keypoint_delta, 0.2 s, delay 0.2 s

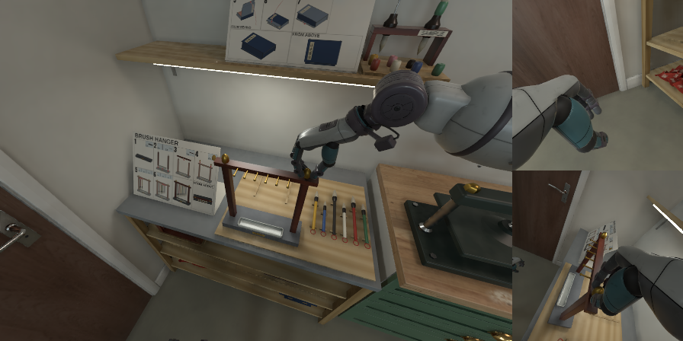R 146 376 381, 0 100 0, -89 0 45, 10, tips 21 45 152, 31 77 154, 5 75 154. L -329 1171 74, -1 97 25, 97 7 -22, 40, tips 21 -27 153, 30 -88 154, 6 -88 155. Base. Camera 1536, 0 70 72, 100 0 0

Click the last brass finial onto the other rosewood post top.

R501506499490500505508500496t504527489i498479492m501490496 L500500500496500500505501498t500500500i500500500m500500500 B500500500
